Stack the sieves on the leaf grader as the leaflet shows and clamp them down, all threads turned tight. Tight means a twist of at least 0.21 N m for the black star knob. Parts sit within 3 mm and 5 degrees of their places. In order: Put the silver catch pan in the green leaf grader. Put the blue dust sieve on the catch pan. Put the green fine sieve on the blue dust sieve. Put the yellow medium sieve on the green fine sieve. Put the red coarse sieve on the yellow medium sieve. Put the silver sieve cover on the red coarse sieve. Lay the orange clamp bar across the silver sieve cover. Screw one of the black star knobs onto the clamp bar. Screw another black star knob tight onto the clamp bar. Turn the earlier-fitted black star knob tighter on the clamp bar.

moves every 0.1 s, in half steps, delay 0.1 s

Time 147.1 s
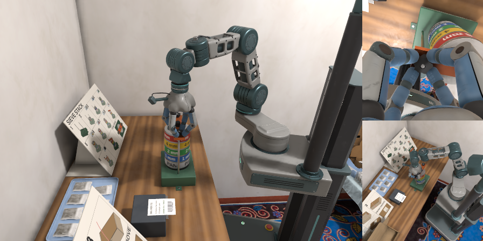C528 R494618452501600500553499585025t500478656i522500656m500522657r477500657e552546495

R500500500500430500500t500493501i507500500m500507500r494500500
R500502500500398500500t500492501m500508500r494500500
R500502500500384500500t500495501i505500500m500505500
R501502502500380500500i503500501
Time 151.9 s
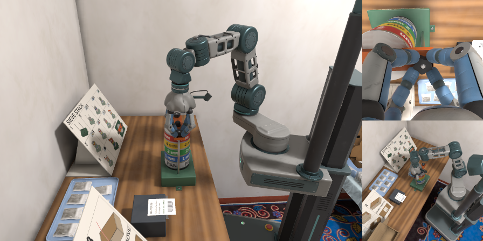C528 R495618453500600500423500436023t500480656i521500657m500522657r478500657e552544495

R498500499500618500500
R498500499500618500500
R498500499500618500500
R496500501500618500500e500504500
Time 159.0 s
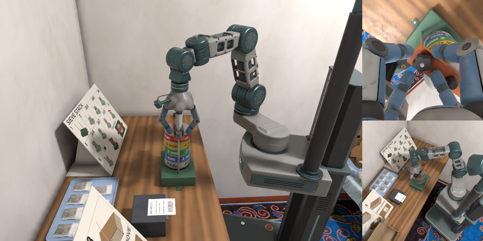C528 R494617452500600500503500600045t500468657i532500657m500532657r468500657e552545495

R499468519500470500500
R498472534500446500500
R497482545500424500500
R498490549500410500500
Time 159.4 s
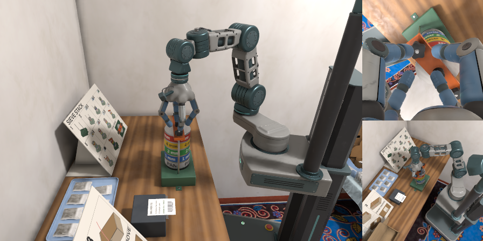C528 R494611457500600500476500597045t500468657i532500657m500532657r467500657e553543497

R499496544500404500500
R499496538500402500500
R498500534502402499500
R498500534502404499500e511504509
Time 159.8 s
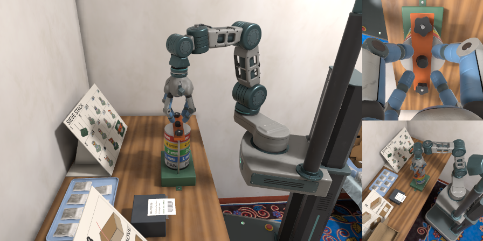C528 R494609466500600499420500559045t500468657i532500657m500532657r467500657e556542501

R499502532500404500500
R502502533500402500500
R497504532500402500500
R497504532500402500500
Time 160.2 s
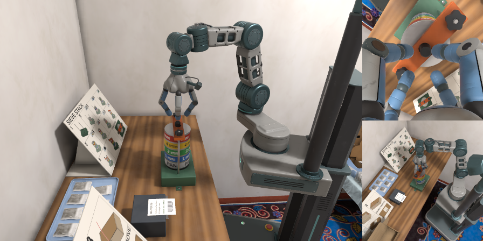C528 R493609473500600500400500493045t500468657i532500657m500532657r467500657e559543504

R499504538500404500500
R500506542502404501500
R497510545502410501500
R497514547500420500500
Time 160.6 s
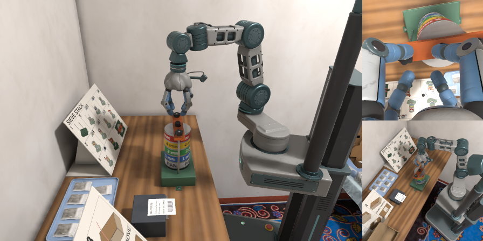C528 R493610481500600500428500431045t500468657i532500657m500532657r467500657e561542506

R498520540500440500500
R500528527500460500500
R500534513502478499500
R499534504
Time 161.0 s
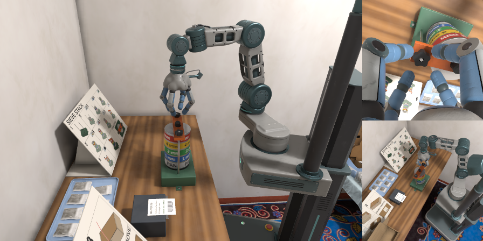C528 R493614488500600499460500408045t500468657i532500657m500532657r467500657e562542508

R500522500
Rt500505500i495500500m500495500r506500500
R500504500t500511500i489500500m500489500r512500500
R500506500t500511500i489500500r512500500
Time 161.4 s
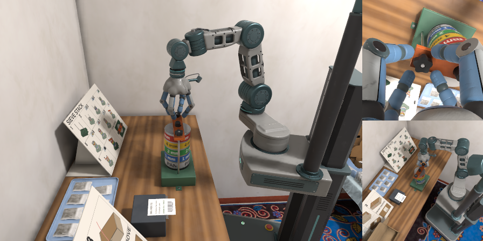C528 R493618488500600500461500408040t500471657i530500657m500530657r470500657e561542508

Rm500492500r507500500
Rt500506497i490500495m500490496r510500495
Rt500515492i476500486m500476487r525500486
Rt500523485i464500475m500465475r537500474
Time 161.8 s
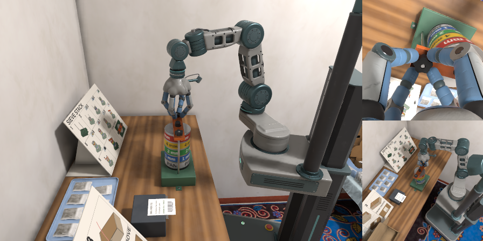C528 R493618489500600500461500408025t500479657i522500657m500523657r477500657e561542508

Rm500465476
R500500500500514500500t500521487
R500500500500536500500r535500476
R500500500500564500500
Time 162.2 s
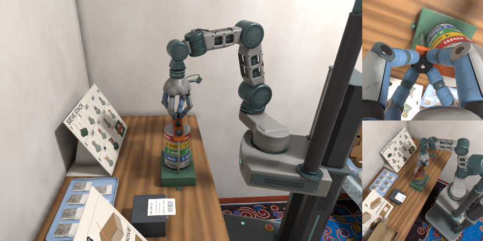C528 R493618489500600500455500411023t500480655i521500656m500522656r479500656e561542508

R500500500501590502500
R500500500500604500500e505504503
R500500500500608500500
R500500500500610500500
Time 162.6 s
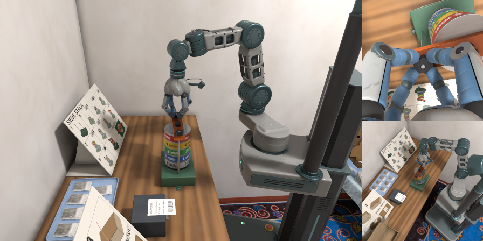C528 R493618488500600500410500456023t500480655i521500656m500522656r479500656e561542508

R500500500500610500500
R500500500500610500500
R500500500500610500500
R500500500500610500500
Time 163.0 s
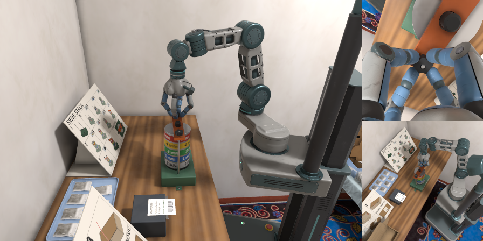C528 R493618488500600500405500532023t500480655i521500656m500522656r479500656e561543508

R501500502500610500500
R501500502500600500500
R501500502498582501500
R501500502498562501500
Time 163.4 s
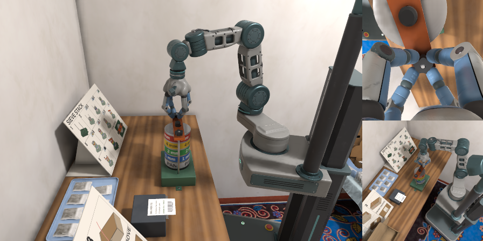C528 R493618488500600500451500587023t500480655i521500656m500522656r479500656e561542508

R501500502500550500500
R501500502500544500500
R501500502500540500500
R501498502500540500500
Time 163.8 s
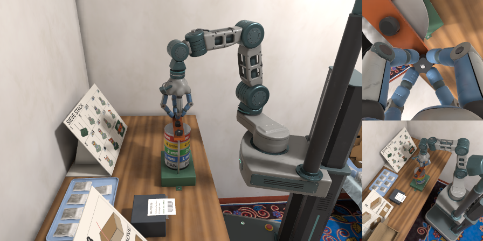C528 R493619488500600500485500599023t500479656i521500656m500521656r479500656e561542508

R501498502500540500500
R501500502500540500500
R501500502500542500500
R501498502500542500500
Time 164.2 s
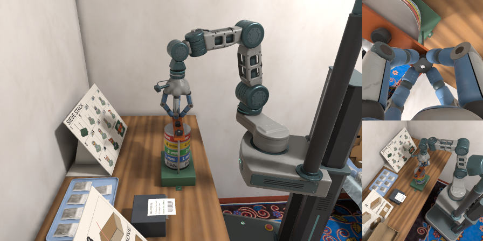C528 R493619488500600500513500599023t500479656i521500656m500521656r479500656e561542508

R501498502500540500500
R501498502500540500500
R501500502500542500500
R501500502498534501500
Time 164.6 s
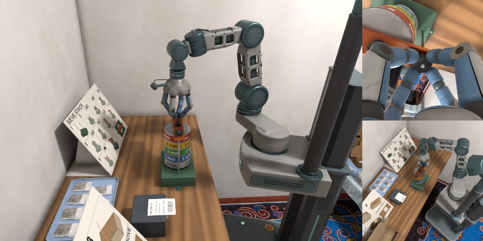C528 R493618488500600500539500592024t500479656i521500656m500522656r479500656e561542507

R501500502498520501500
R500500500500508500500t500522488i467500478r534500477
hold
hold
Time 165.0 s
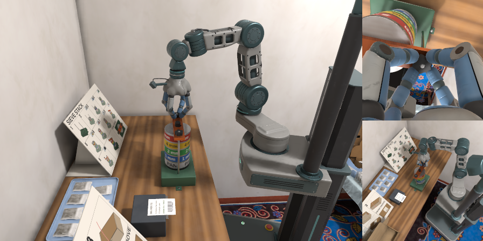C528 R493618488500600500550500587024t500479656i521500656m500522656r479500656e561542508

R502498499t500517492i474500485m500473484r527500484
Rt500506498i491500496m500490496r510500496
Rt500499500i501500500m500501500r499500500
R500498500t500497500i503500500m500503500r497500500
Rt500496499i504500499m500505499r495500499
Rt500492500i508500500m500508500r491500500
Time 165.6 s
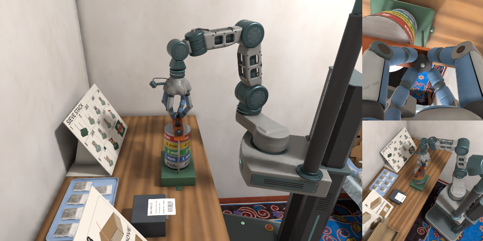C528 R493618488500600500550500587030t500475656i524500657m500524657r476500657e561542508

Rt500493501
Rm500505501
R502486501t500487501i514500501m500514501r486500501
R502462501t500487501i513500501
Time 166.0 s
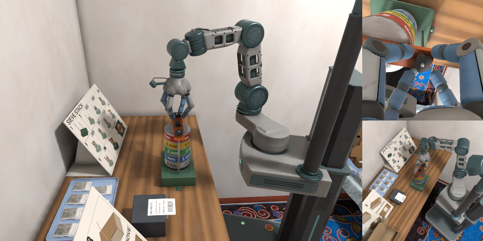C528 R493618488500600500550500586045t500468657i532500657m500532657r468500657e561542508

R509434510t500490500r490500500
R522416525i505500500
R544418549m500502500
R566430574r499500500
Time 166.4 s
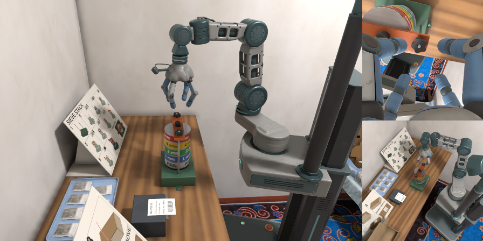C528 R496603492500600500550500586069t500456657i544500658m500544658r456500657e565541509

R576454586
R575476584
R559496564
R538508543
